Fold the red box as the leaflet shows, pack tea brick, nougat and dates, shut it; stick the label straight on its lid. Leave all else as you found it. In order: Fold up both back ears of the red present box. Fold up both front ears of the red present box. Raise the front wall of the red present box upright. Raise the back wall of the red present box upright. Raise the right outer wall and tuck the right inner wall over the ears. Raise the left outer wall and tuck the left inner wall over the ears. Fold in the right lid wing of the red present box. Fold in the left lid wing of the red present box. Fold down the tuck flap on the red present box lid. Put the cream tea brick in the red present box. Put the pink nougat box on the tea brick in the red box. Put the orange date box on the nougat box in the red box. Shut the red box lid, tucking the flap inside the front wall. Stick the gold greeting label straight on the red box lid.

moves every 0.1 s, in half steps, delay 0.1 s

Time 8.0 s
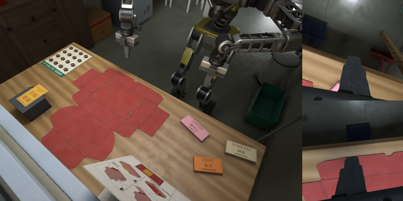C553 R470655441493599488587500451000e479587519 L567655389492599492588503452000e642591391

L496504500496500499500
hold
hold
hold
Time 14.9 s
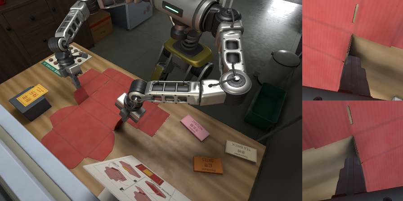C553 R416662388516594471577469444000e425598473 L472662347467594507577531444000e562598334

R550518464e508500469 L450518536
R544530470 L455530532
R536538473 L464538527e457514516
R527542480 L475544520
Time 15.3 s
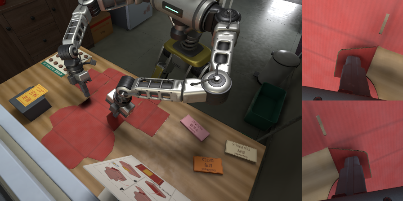C553 R426667380516594471577469444000e427599467 L461667354467594507577531444000e550601337

R518540488 L482540512
R509526493 L491526507
R505510498 L495508502
L497500501
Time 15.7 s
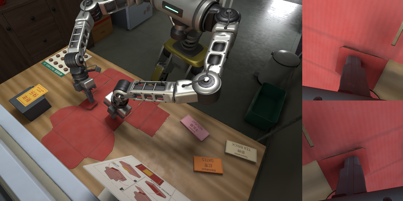C553 R430674378517594471577469444000e429602463 L458674357467594507577531444000e545604340

R500500500
hold
hold
R484456507506500502500 L513456490500500494500
R471412519514498503500 L527412480501502485500
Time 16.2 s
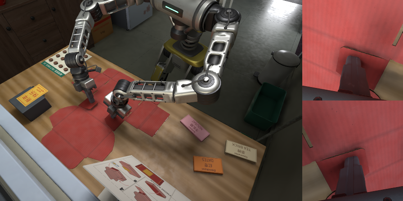C553 R430673378517594471577469444000e429603463 L459673357468594507577530444000e545604340

R471400542516498504500 L549402485502502484500
R479420565516498504500 L569420499502502484500e540450481
R490454586516498504500 L586454516502502484500e552464482
R502488601516498502500 L597486533502502484500e555480485
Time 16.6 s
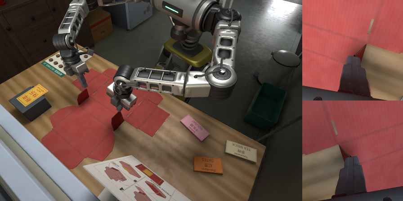C553 R424654389514597482578478442000e426592468 L470654355479597508579522443000e551594336

R508510608516498502500 L600510541502502484500
R512518608516498504500 L600520545502502484500
R514524608516498504500 L600524545502500484500
R512524608516498502500 L600524545502500484500
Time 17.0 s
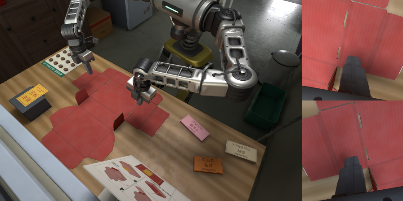C553 R426656412511599494580487441000e423589485 L492656364490599509580513442000e563592333

R513526606516500502500 L598526546502502484500
R514532602516500502500 L592534544502502484500e534508500
R518556580516498502500 L572558541502502484500e510516502
R518576552515498501500e502518507 L545574534502502484500e489530502
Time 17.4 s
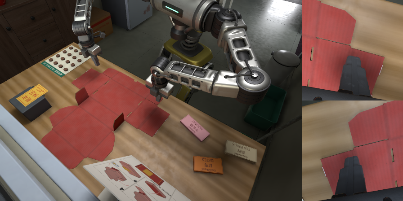C553 R429663435509599505580496440000e424589501 L513663373502599510581504441000e573594333

R511554526510498502500 L522552521
R503518508 L506518507
hold
hold
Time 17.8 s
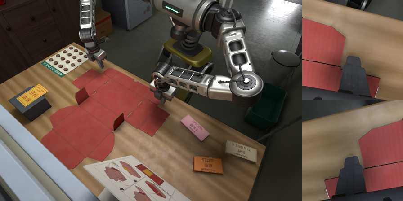C553 R431672440508599511581500441000e424592501 L517672377508599511581500441000e571598333

R499520497 L497520501
R500538496 L494538504
R507530492 L488530508
R515510489 L482510512
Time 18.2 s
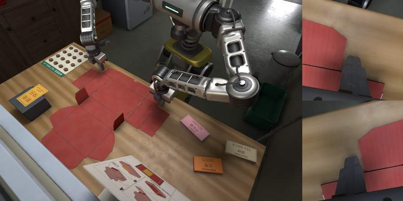C553 R431677439508599512581500441000e424594500 L516677378508599511581500441000e570601334

R512504492
R507502494 L491502507502500501500
R506494496 L491494507
R507482494 L491482507
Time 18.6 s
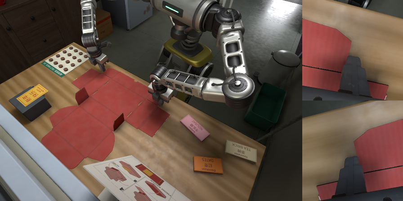C553 R433677438507599512581501441000e424594498 L515677378509599510581498441000e567601334

R509470493 L489470506
R514466491 L488466508
R515468489 L486466509
R514474491496498494500 L486472509504500506500
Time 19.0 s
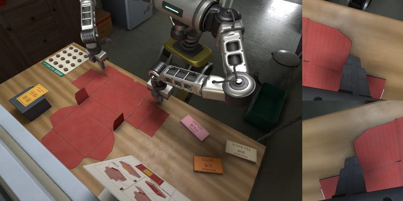C553 R433671438507599512581502441000e424593499 L514671379510599510581498441000e566600334

R499494502489498485500 L501494498511500515500
R485516511482500476500 L516516487517500524500
R484534513488500482500 L518534488512500520500
R493540506 L506540496
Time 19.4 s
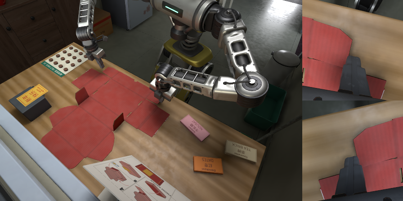C553 R432671439518598504580488441000e425593504 L515671378499598518580512442000e575599333

R503528497498500499500 L495528502
R509506493498500499500 L491506507502500501500
R512482492496500494500 L488482508504500506500
R513464490492500488500 L486464509508500512500
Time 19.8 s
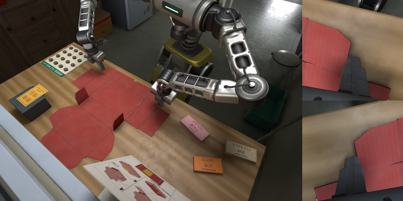C553 R433675438520598503580485442000e425595504 L515675379496598520580515442000e577602334

R521454485489500485500 L479454515511500515500e516480498
R529454479489500485500 L471452521511500515500
R541460471491500486500 L461458528509500514500
R550468464494500489500e496492483 L450468534506500511500
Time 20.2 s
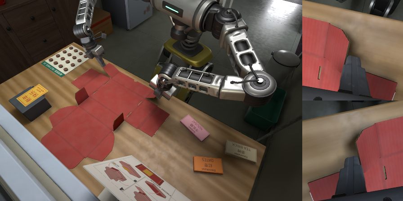C553 R437666435529595495578473443000e425593507 L510666382487595527578527443000e580599334

R551478462496500494500e494490472 L447480537
R553492463 L446492539
R553506463 L447504537
R550518464 L450516536502498501500
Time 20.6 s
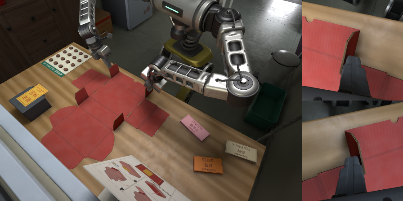C553 R448662427533594493577469444000e424592501 L499662390484594529577530444000e568599333

R545530468 L455530532
R538538474 L464538527
R527542480 L475542520
R518540488 L482542512e477518510
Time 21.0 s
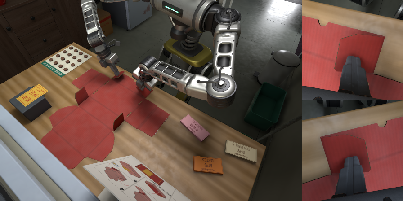C553 R458669420533594493577469444000e424596492 L490669397484594529577530444000e555604336

R509526493 L491526507
R503510497 L495508502
hold
hold
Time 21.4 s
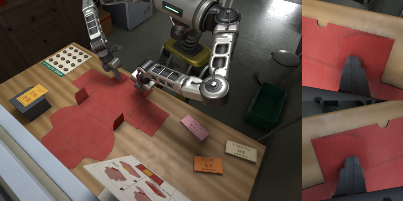C553 R459674419533594493577469444000e424599489 L488674398484594529577531444000e552607338

L500500500
hold
R499494502499500502500 L500496500
R489462506500500506500 L502474494496500500500
R477430510501500513500 L506448490490500503500
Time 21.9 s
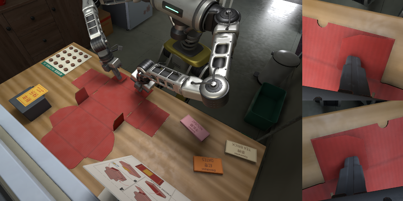C553 R459673419532594493577469444000e424599489 L488673398484594529577531444000e552607338

R462418509501502515500e497448520 L508438490481498504500
R452426501501502515500 L510438495473496503500
R440444483502502516500 L516440504469496503500
R435466464502502518540 L524446511469496503534
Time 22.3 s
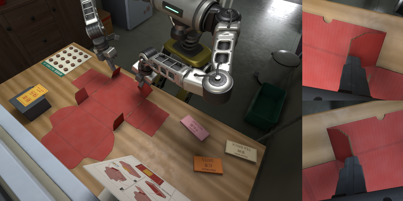C553 R452657420522597493579478443000e423589493 L490661396481597516578525442000e550599337

R438496448500500517540 L537458510469496503500e462458511
R445522438500500517540 L548476510469496503500e459466516
R451542438502502518540 L550504504469496503500
R457554445500502517540 L543526495469496503500
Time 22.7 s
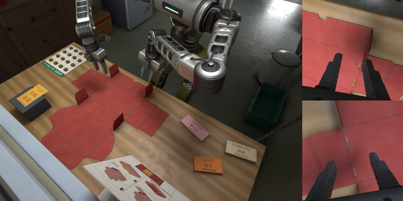C553 R438655410510599494581489442055e423587484 L497652399478597492579513440034e542590339

R473572464500502517520 L521544489469496503500
R486582482501502515500e509526467 L501556485471496504500
R494568493e507524477 L491562486482498502500
R501546498499500504500e504518491 L491558486
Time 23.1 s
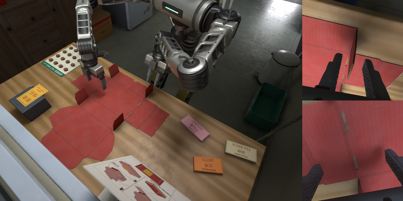C553 R432670402498600495581499441100e425593473 L503661397476592469580501441034e532594345

R502536501 L495536492500500500500
R500530500
R499522502 L500502500
R499524502 L499502497500500500466
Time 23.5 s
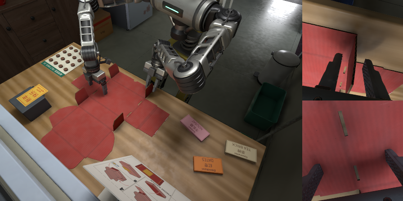C553 R432676401496600494581500441100e426596471 L501668395476591467581500441034e531598346

hold
hold
L501500498501500498500
hold
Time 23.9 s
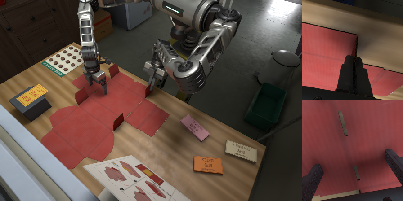C553 R432676401496600494581500441100e426596471 L501669395475591467581501441002e531598346

hold
L498496493513500488505
L495490490526500478500
L494488487531500475500
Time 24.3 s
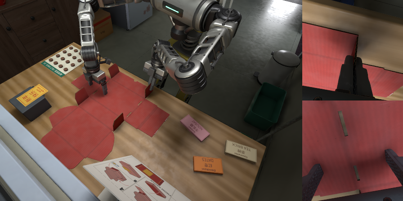C553 R432676401496600494581500441100e426596471 L501668395478593471581501441002e533597344

L492490486531500475500
L492490486531500475500
L491490486533500476500
L491492486533500474500
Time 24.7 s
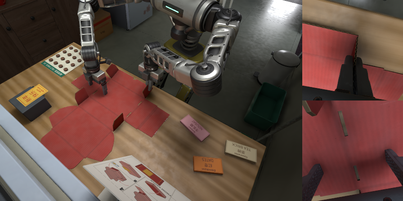C553 R432676401496600494580500441100e426596471 L499665392494600493580500441002e543594339

L489492485533500474500
L489494483531498475505
L489498483528498478500
L485504477518500488500
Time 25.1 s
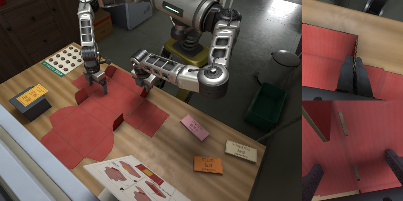C553 R432676401496600494580500441100e426596471 L497663389512598517581500441002e547596337

L479512471
L473520464498500499500e490502505
L469528458e490502505
L467536457492496503505e490508505
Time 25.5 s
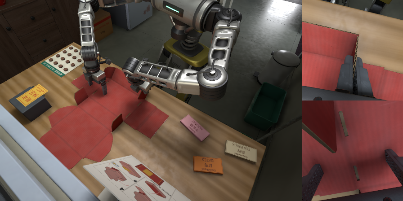C553 R432676401495600493580500440100e426596471 L494663385520594527580501440003e546597338

L470544461e492516505
L475548465e489516506
L478546472495498502500
L488536482
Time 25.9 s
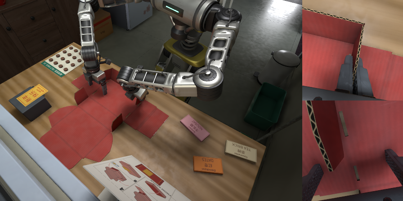C553 R432676401495600494580500440100e426596471 L489668378519595527580501441003e544599339

hold
hold
hold
R502522505490498509500 L499514497497500501490
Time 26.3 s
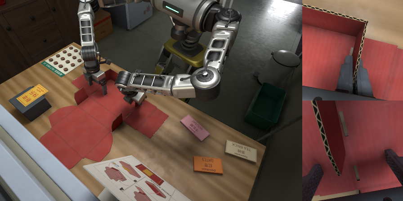C553 R432676401495600494580500440100e426596471 L487671376519595526581501441003e543600340

R502522507478498517500
R503522510473498520500 L498514499
R505522510473498520500
R506522513475498520500
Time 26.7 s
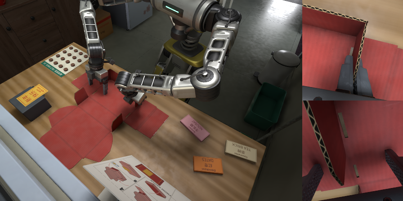C553 R432676401484597479580500440100e424595477 L487671376519595527581501441002e543600340

R506522513478498517500 L499514497496500500528
R506522513488498508500
R506524511
hold
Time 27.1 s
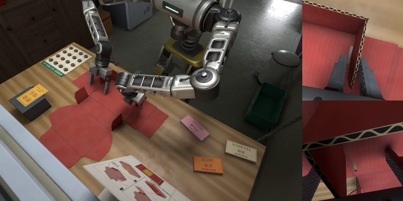C553 R432675401473589464580500441100e424597484 L488673375519595526580500441030e543601340

L493498495497500503500
L474492468493500506500
L455486440490500509500
L445486425488500508500
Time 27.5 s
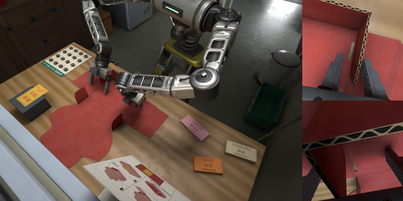C553 R432675402473589464581500441100e424597484 L485672373517596523581500441030e542600340

L444488423486500508500
L441488424486502509500e469484514
L441488426486502509500
L441490426487500510500
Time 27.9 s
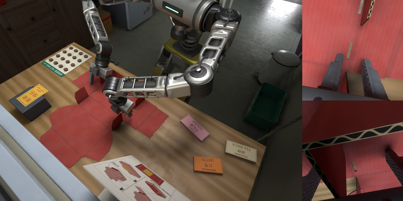C553 R432675402473589464581500441100e424597483 L473669356511598514580500440030e537598342

L445494432487500510500
L465498458491500507500
L486500486
hold
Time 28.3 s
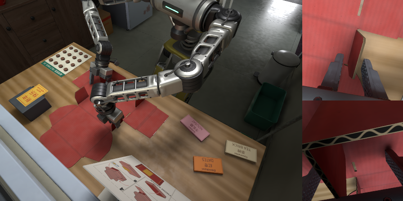C553 R432675402474589464581500441100e424597483 L462667343504600506580500440030e530597346

L500502500500500500470
hold
hold
hold
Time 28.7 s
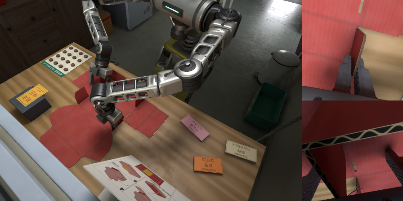C553 R432675402474589464581500441100e424597483 L462667343504600506580501440003e530597346

hold
hold
L504494501484500509506
L509486505469500520500
L512484509465498525500e551466468
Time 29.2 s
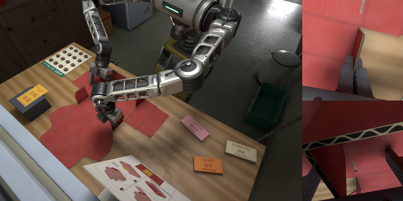C553 R432675402474589464581500441100e424597483 L462667343501600502580500439002e532596345

L511486511465498525506e541468477
L510486513465500525500e527476485
L512486513465500525506
L513488516467500526500
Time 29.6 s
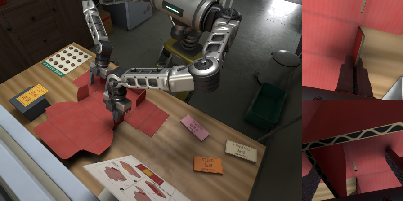C553 R432675402474589464581500442100e424597484 L465663346482595476580500440003e540590340

L512490518469502525500
L514498525481502516500
L516504530
L519512533500502500500
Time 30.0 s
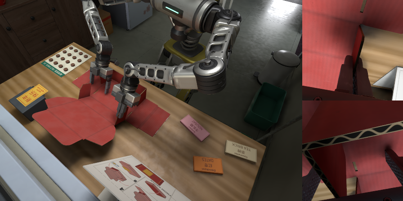C553 R433675402474589464581500442100e424597484 L468661350467584456580500440003e543590339

L522518538e497504501
L525528542
L523538541
L525550540507504494506
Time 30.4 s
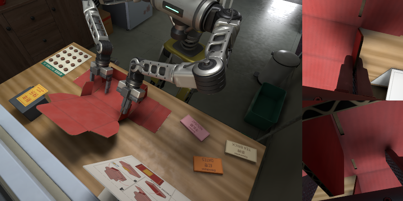C553 R433675402474589464581500442100e424597484 L472661355466581453581500441003e543590339

L522556536
L518556531
L514554525
L509542516
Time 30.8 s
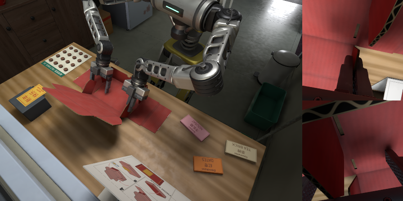C553 R433675402473589463581500442100e424597484 L476667361466582454581501441003e542594339

hold
hold
hold
R499524504500502500460
